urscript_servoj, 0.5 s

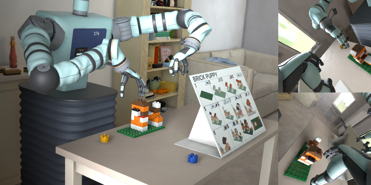R joints 61 42 -53 132 83 -88 50, 362 -4 162, 2 0 -100, 37 93 1, 67, tips 13 -1 105, 18 79 106, 4 78 106. L joints 101 63 -86 96 149 -66 -36, 498 102 242, 0 0 -100, 9 100 0, 28, tips 13 -12 91, 13 -67 92, 5 -37 62. Torso joints 213. Base. Camera 1218 -1028 467, -61 76 -22, 77 63 5
servoj([1.0707, 0.7363, -0.9205, 2.3014, 1.4456, -1.5387, 0.8648]) # right
rq_move(42) # right
set_thumb([0.013, -0.001, 0.105]) # right
set_index([0.018, 0.079, 0.106]) # right
set_middle([0.004, 0.078, 0.106]) # right
servoj([1.7624, 1.0927, -1.5083, 1.6714, 2.6015, -1.1442, -0.6197]) # left
rq_move(168) # left
set_thumb([0.013, -0.012, 0.091]) # left
set_index([0.013, -0.067, 0.092]) # left
set_middle([0.005, -0.037, 0.062]) # left
set_torso([0.213])
set_base([0.000, 0.000, 0.0000])

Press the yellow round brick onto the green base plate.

servoj([0.7489, 0.9252, -0.9140, 2.4336, 1.0698, -1.5413, 1.1643]) # right
rq_move(24) # right
set_thumb([0.013, -0.004, 0.105]) # right
set_index([0.018, 0.082, 0.106]) # right
set_middle([0.004, 0.082, 0.106]) # right
servoj([1.7612, 1.0905, -1.5089, 1.6692, 2.6004, -1.1438, -0.6204]) # left
rq_move(167) # left
set_base([0.000, 0.000, 0.0004])
